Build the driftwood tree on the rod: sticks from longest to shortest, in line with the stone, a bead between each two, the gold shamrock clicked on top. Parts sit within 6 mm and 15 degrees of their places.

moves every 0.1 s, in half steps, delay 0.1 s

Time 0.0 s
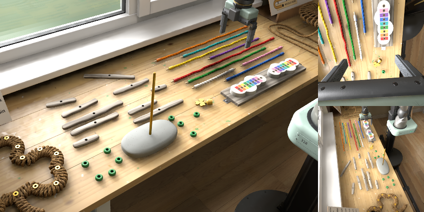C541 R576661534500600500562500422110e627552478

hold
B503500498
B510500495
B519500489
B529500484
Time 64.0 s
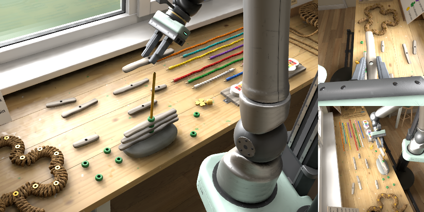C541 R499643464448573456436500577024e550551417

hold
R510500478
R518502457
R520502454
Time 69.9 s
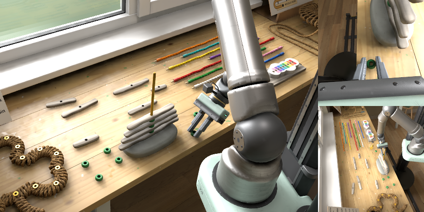C541 R540712465447573457437500578021e546586468

R489430501
R476418496
R467410491
R462408488500498500500
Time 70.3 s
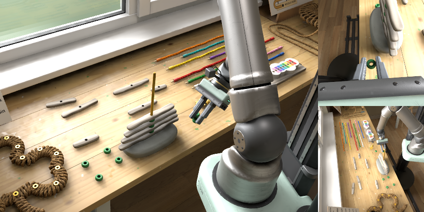C541 R539697466447573458437500578021e546574457

R456404486
R453402483
R453404483
R451404483498498501500
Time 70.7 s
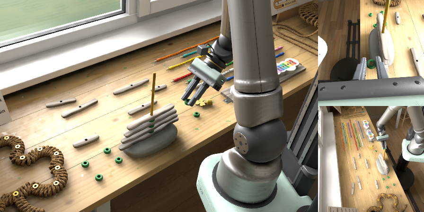C541 R529676463447574457437500578021e547559437

R448406484
R449408482
R451414481500498500500
R458426485
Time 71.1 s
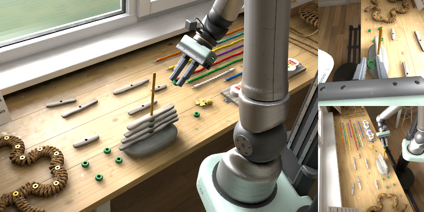C541 R518655459448573456436500577021e553551418

R468442489
R481466495
hold
R500500500
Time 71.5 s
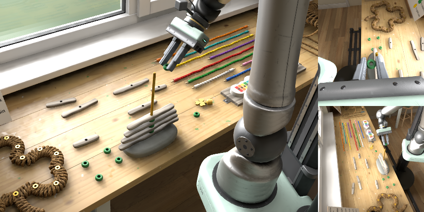C541 R511642457448574456436500576021e558549409

hold
R498500499
R480502497
R465502493
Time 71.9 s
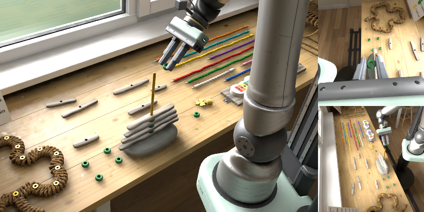C541 R511642456448573456436500576021e558549409

R463504492
R471504492
R483506495
R494508498
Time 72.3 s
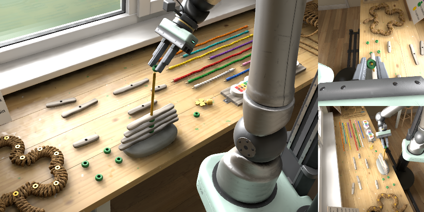C541 R503643455448573456435500576021e556549409

R498510499
R500514500
R500526500
R500538500
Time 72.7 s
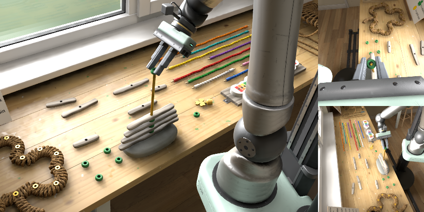C541 R503646455448573456436500576021e555549410

R500554500
R500568500
R499582502
R499590502
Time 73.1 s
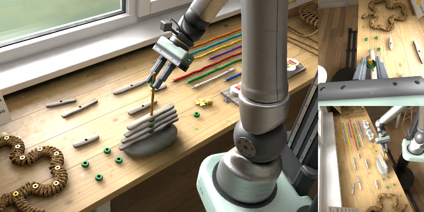C541 R503659455448573456435500576021e549552417

R502592501
R500586500
R500570500e472532553
R502552501
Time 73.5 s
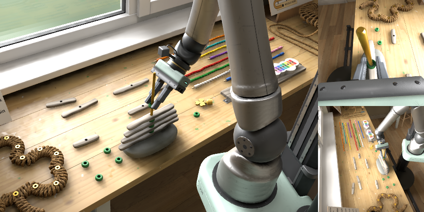C541 R503679455448573456435501576021e538559430

R500530500
R500514500500500500511
R500504500
hold
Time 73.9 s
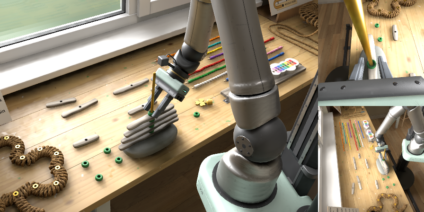C541 R503685455448573456435500576032e535563437

R500500500
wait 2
R510486509500500500505
R522472520
R531472533
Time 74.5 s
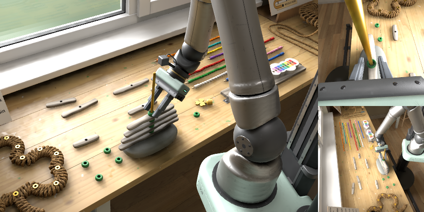C541 R504683456448573456435500576037e536562436

R529482547
R516494566500498500500
R499502581
R484512593500500500500
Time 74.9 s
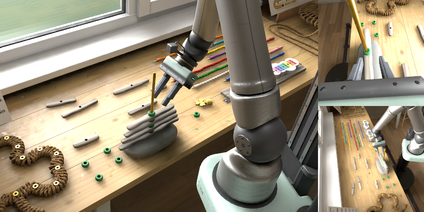C541 R509679466448573456435500576037e538563439

R476522599500502500500
R470532600
R466536597500504500500
R464538596
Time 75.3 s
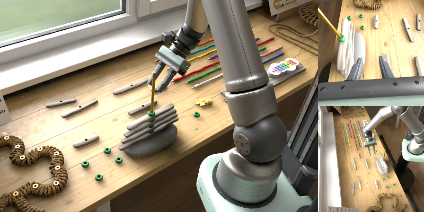C541 R505684487448573455435501576037e533574452

R462540596
R462544596502502501500
R463544592502504501500
R463544585
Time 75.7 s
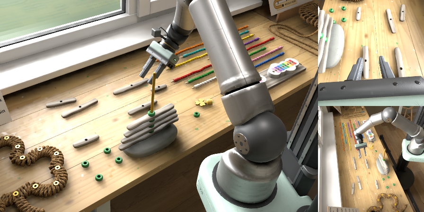C541 R497692508448573456436501577037e529591465

R465540580
R470534567
R478528552
R488516528
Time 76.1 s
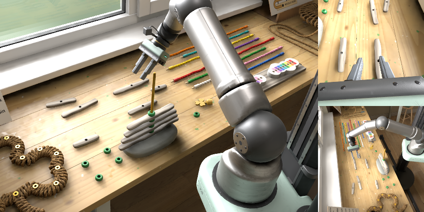C541 R490701526448573456437501577037e528609475

R496504509
R499498502502502501500
hold
R498504499
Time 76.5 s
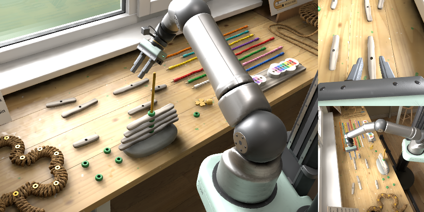C541 R489703529447573457437500578037e528613477

R490524491
R482544483
R480546482
R483538485
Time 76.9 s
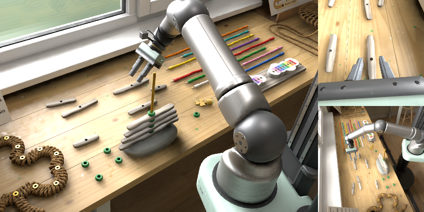C541 R487708528447573458438500578037e527615477

R490526491
R495516497
R499506498
R498502499
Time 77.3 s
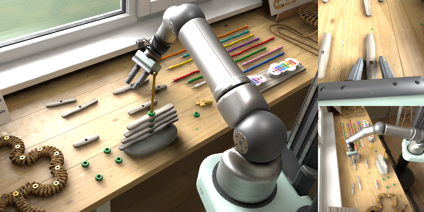C541 R484714525447573458438500578037e525618477

hold
hold
R500500500500500500463
hold
